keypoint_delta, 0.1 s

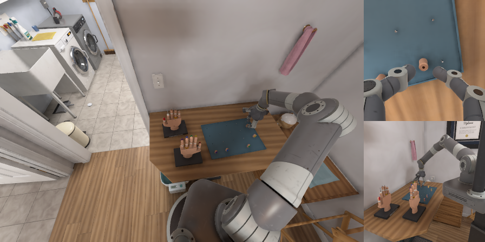R 509 821 580, 0 100 4, 14 -4 99, 27, tips 0 -26 176, 30 125 157, 0 24 178, -30 123 158. Base. Head 20 54. Camera 879, 0 81 59, 100 0 0

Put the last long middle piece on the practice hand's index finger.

R500503499499501497500500505t500500500i500500500m500500500r500502498 B500500500
